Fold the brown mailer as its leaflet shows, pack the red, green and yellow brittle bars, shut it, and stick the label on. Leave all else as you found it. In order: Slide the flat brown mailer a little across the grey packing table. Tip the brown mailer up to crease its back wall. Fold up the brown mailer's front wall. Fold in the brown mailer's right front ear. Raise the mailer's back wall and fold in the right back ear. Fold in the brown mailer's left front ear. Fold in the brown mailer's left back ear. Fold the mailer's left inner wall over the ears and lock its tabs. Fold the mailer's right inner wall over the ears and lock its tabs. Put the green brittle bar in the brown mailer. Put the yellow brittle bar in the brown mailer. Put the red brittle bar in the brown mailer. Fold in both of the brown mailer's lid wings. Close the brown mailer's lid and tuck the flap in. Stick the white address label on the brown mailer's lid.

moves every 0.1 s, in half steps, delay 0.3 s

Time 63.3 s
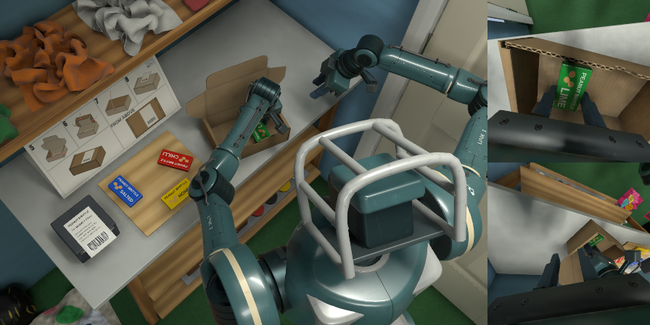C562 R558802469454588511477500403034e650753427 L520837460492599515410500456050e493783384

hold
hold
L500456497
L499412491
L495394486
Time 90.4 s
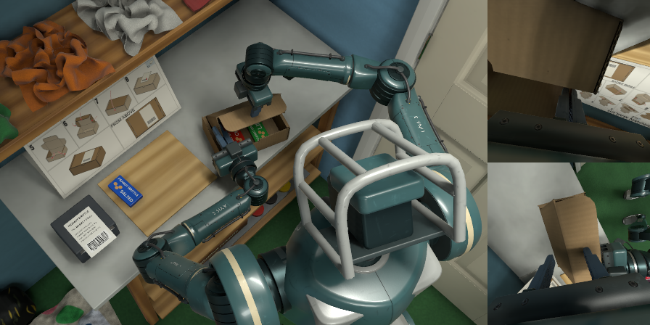C562 R515796451494599513542515411054e593747435 L494814445453508588412503452003e461803350

R497524510499500498493
R495522511
R495518511500500500487
R497516510 L502498499
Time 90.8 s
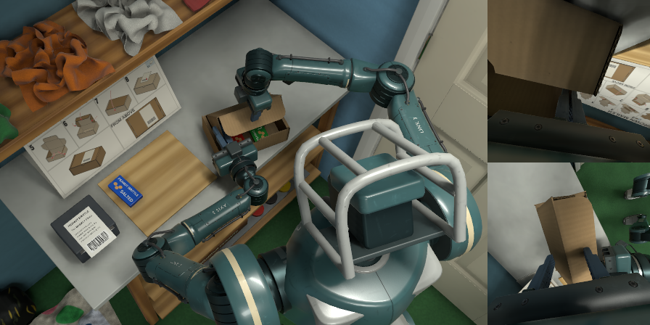C562 R514800452494599512542514411055e592749435 L493814446453509588412503452002e461803350

R496514508505500504492
R496512508513500505500
R496508508519500509492
R497508507521500509500
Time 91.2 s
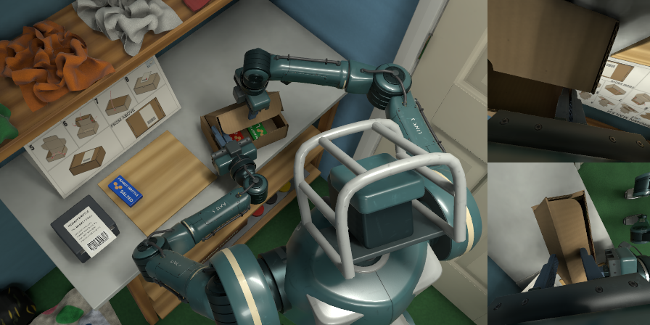C562 R514803453493599513542515411037e592750435 L493814446452510587413502451002e461803350

R497506507519500509500
R497506507511500505490
hold
hold
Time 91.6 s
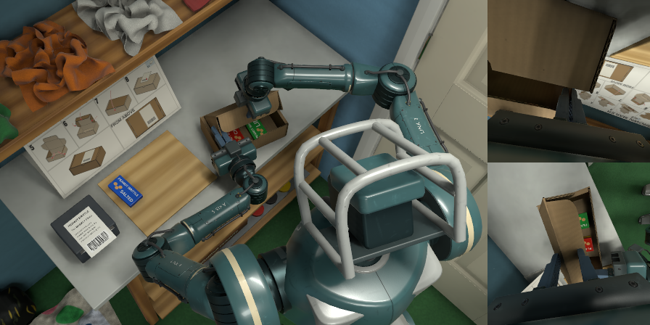C562 R513803454487596526542529414032e595750436 L492815446452510587413502451002e461803350

R500508503
hold
hold
hold
